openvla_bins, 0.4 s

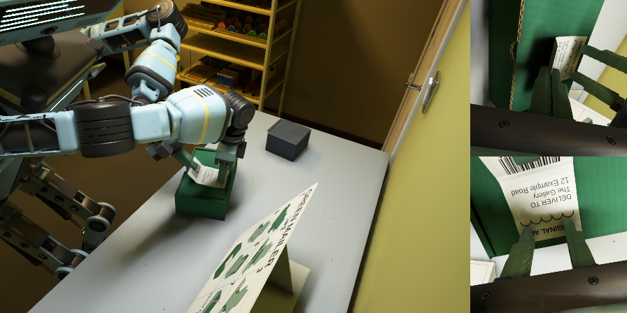R -34 47 934, -17 76 62, 16 -60 78, 36. L -118 26 935, 62 68 40, 77 -42 -48, 0. Base. Camera 705, 7 -79 -62

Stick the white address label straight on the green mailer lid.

127 134 133 128 128 128 83 128 128 128 128 128 128 0 128 128 128
